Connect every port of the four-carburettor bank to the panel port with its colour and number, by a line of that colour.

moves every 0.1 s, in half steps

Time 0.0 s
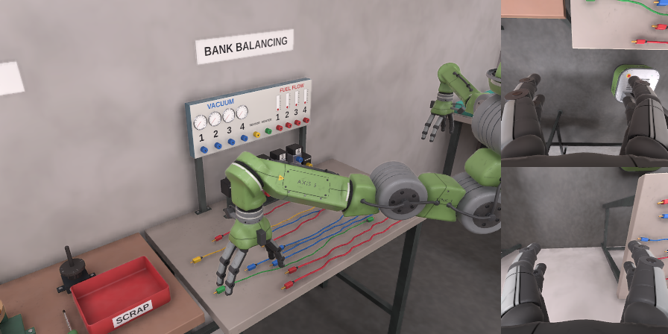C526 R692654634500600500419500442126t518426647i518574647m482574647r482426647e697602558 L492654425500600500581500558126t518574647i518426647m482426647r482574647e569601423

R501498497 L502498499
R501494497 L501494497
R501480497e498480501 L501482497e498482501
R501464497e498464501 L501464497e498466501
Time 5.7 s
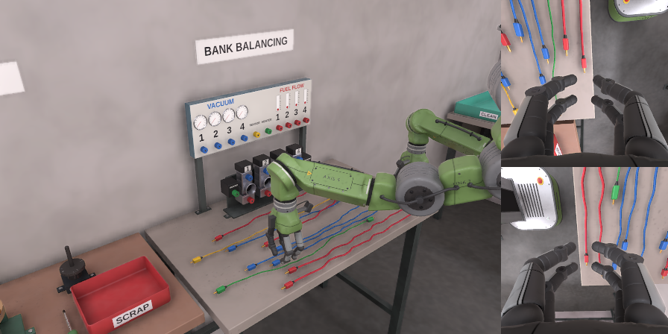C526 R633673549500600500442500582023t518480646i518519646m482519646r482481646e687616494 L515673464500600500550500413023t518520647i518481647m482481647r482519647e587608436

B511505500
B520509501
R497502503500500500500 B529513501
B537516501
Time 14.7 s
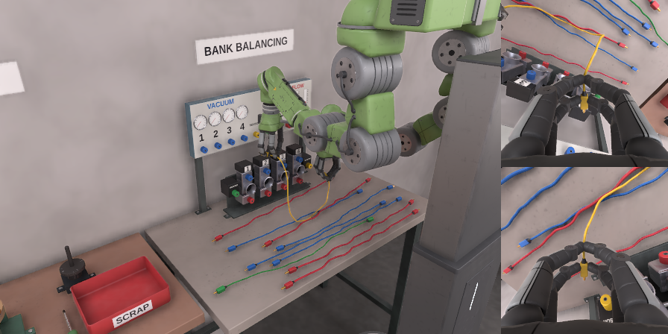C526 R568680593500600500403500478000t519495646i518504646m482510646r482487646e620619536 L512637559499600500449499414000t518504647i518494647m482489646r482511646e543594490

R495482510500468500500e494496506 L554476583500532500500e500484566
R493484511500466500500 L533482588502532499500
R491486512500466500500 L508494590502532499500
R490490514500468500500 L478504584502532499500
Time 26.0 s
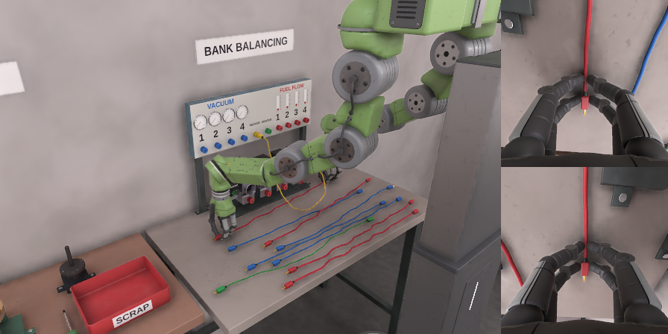C526 R577701629500600500433500574002t519494649i518512648m482514647r482487647e612611565 L467701530500600501566501425002t518510649i518492649m482488646r482514646e525613485

Rt500526484i500465478m500468482r500532482 Lt500470482i500541471m500538477r500463478
Rt500532479i500458470m500461475r500538475 Lt500468480i500543468m500538475r500462476
Ri500458471m500462476r500536477 Lt500469480
Rt500531480
R501494497 L502498499
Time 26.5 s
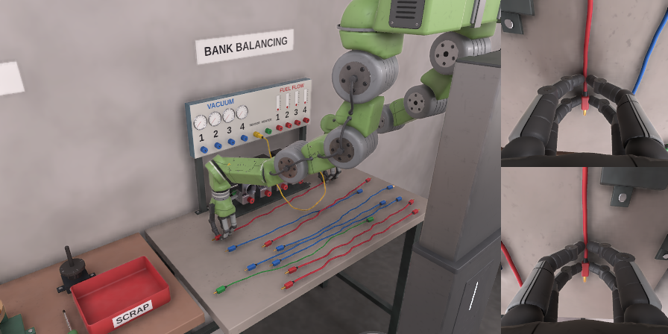C526 R577701629500600500433500574001t519494648i518511648m482512646r482490645e612611565 L467701530500600501566500425001t518509648i518492648m482490646r482513646e525613485

R503478497 L502488499
R510464486501496502500 L502476499500502500500
R532462457501490502500 L501460497500510500500
R553470428500482500500 L501450497500520500500
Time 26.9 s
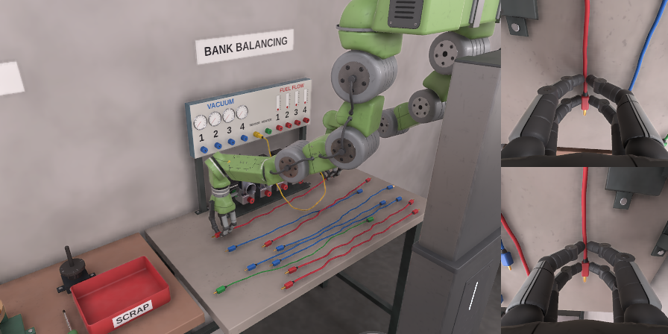C526 R579696625499600501431499572001t519494648i518511648m482512646r482490645e616614558 L467697530500600500564500423001t518509648i518492648m482490646r482513646e526612484

R564482416499474498500 L501446497501530502500
R567490413499468498500 L504446499500536500500
R565490414500466500500 L507448502500538500500
R561478419500466500500 L513454506500536500500
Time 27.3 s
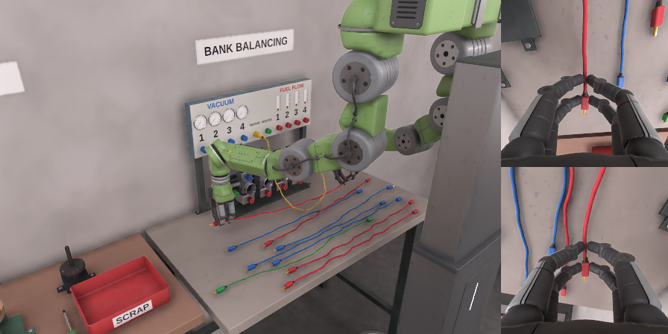C526 R592693607499600501417499556001t519494648i518511648m482512646r482490645e627621538 L468686530500600501543501410001t518509648i518492648m482490646r482513646e528610483

R554454430499464498500 L525464512500536500500
R540430446499464498500 L539474514499536498500
R520410467497466499500 L546482518499538498500
R495402485497466499500 L547488520500538500500
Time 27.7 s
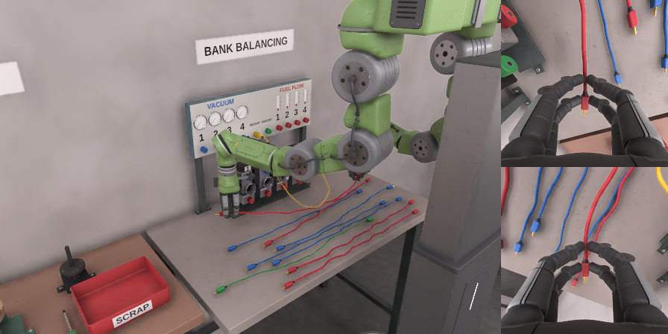C526 R600679596499600501406499533001t519494648i518511648m482512646r482490645e634620525 L475680533500600501517501402001t518509648i518492648m482490646r482513646e532610482

R466404495497466499500 L549494519500536500500
R444414496499464498500 L549498519500536500500
R427424496499464498500 L547498520500536500500
R416432496497466499500 L549498519500536500500
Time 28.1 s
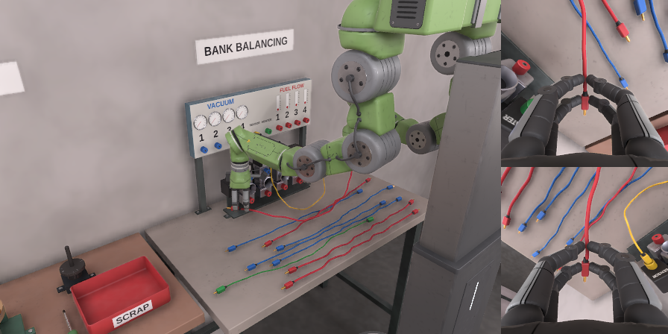C526 R590661595500600501400500508001t519494648i518511648m482512646r482490645e630614530 L485679538500600501490501400001t518509648i518492648m482490646r482513646e538611481

R411440493498466501500 L551500518500538500500
R409444494500466500500 L549502519500538500500
R406450493500466500500 L547502520500536500500
R405452495498466501500 L548504517499536498500
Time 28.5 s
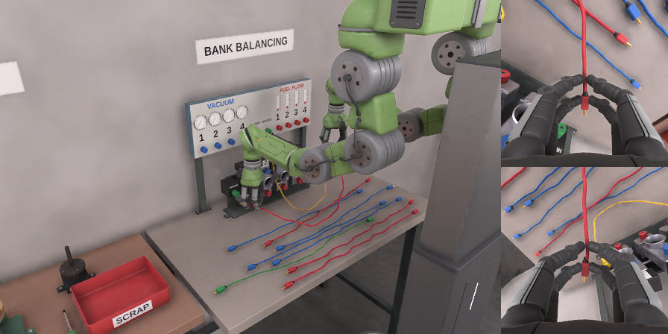C526 R570649594501600501401501484001t519494648i518511648m482512646r482490645e619607538 L495680542500600500464500407001t518509648i518492648m482490646r482513646e542612480

R403454496499466503500 L548506517499536498500
R404454500501466502500 L546512518500536500500
R403456502501466502500 L539522516502538499500
R409460513501468502500 L528530514502538499500
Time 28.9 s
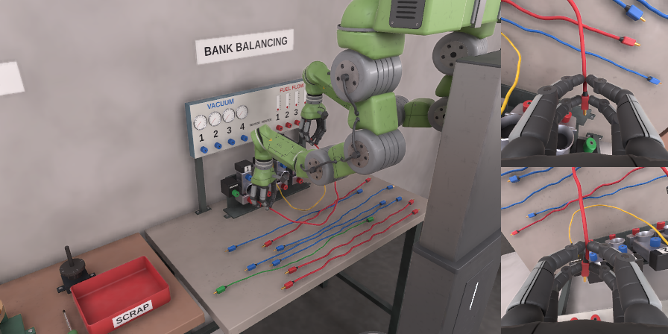C526 R550640595500600501409501459001t519494648i518511648m482512646r482490645e605598545 L505683546500600500440500420001t518509648i518492648m482490646r482513646e545613480

R422472532501468502500 L509532514500536500500
R439484545501468502500 L496528514500534500500
R461494541501474502500 L492514513500528500500
R480498528501482502500 L493504509500518500500
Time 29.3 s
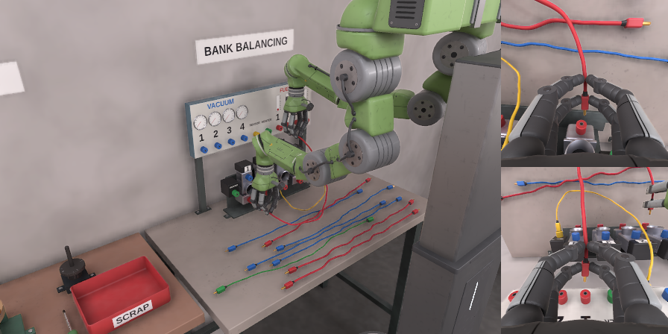C526 R536636602500600500420500440001t519494648i518511648m482512646r482490645e593592554 L505689549500600500422500437001t518509648i518492648m482490646r482513646e544615483

R496498512 L497498503500508500500
hold
hold
hold
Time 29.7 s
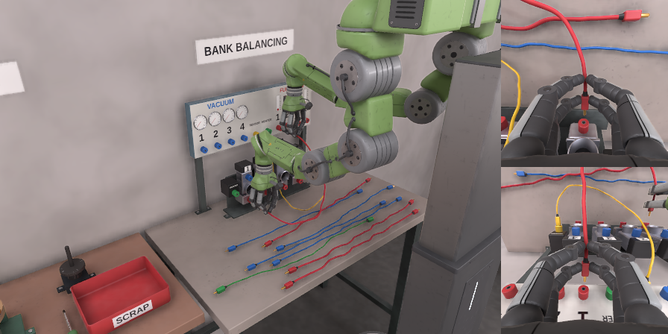C526 R535636604500600500422500437001t519494648i518512648m482512646r482490645e593592555 L504688549500600500420500440001t518509648i518492648m482490646r482513646e543615483

hold
hold
hold
hold
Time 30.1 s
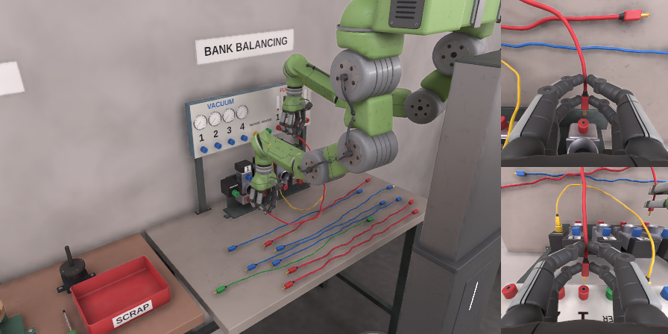C526 R535636604500600501422500437001t519494648i518512648m482512646r482490645e593592555 L504689549500600500420500440001t518509648i518492648m482490646r482513646e543615484

hold
hold
L504498499
hold
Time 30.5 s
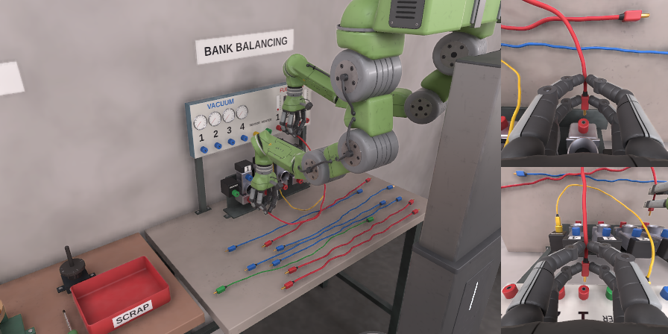C526 R535636604500600501422500437001t519494648i518512648m482512646r482490645e593592555 L504688549500600500420500440001t518509648i518492648m482490646r482513646e543615483

hold
L502498499
hold
R498500507500498500500 L498498505500502500500
R491502518 L490500514500504500500
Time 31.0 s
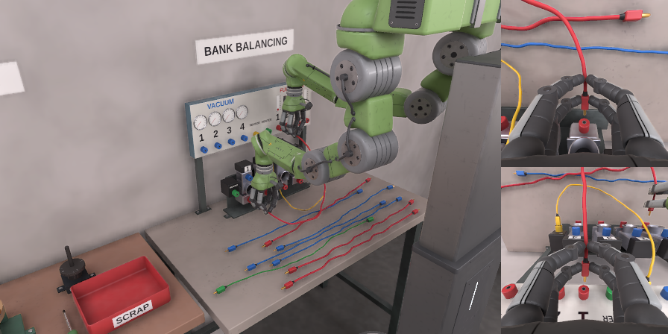C526 R535636605500600501422500437001t519494648i518512648m482512646r482490645e592592556 L504688550500600500420500440001t518509648i518492648m482490646r482513646e543615484

R485500524498498501500 L486500520
R485500524 L486502520
R488498519 L487500517
R490496514 L488496515503500501500
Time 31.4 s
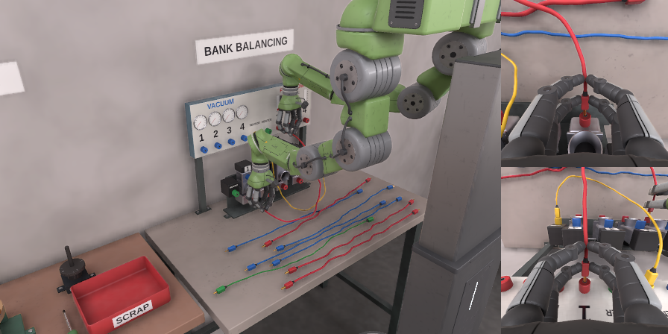C526 R532637609500600499423500436001t519494648i518512648m482512646r482490645e589589560 L501689554500600500419500441001t518509648i518492648m482490646r482513646e540614489

R494496508 L493494509
L498496505
hold
hold
